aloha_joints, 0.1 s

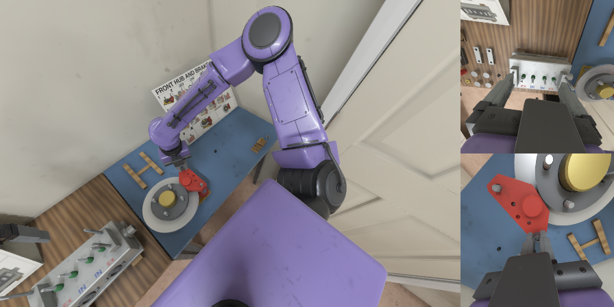R joints 130 26 39 114 -47 -60 -81, 443 -130 120, 0 1 -100, 36 93 1, 14. L joints 164 -7 -10 115 28 -60 0, 448 286 244, 0 0 -100, 0 -100 0, 94. Torso joints 756. Base. Head -46 56. Camera 99 -51 659, 39 -40 -83, -72 -70 0
[2.861, -0.120, -0.179, 2.001, 0.491, -1.045, 0.004, 1.00, 2.262, 0.460, 0.679, 1.984, -0.819, -1.053, -1.421, 0.15, 0.756, 0.000, 0.000, 0.000, -0.800, 0.982]

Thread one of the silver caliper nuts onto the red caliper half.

[2.859, -0.120, -0.180, 1.999, 0.492, -1.046, 0.005, 1.00, 2.343, 0.347, 0.576, 1.979, -0.705, -0.939, -0.916, 0.08, 0.756, 0.000, 0.000, 0.000, -0.798, 0.981]
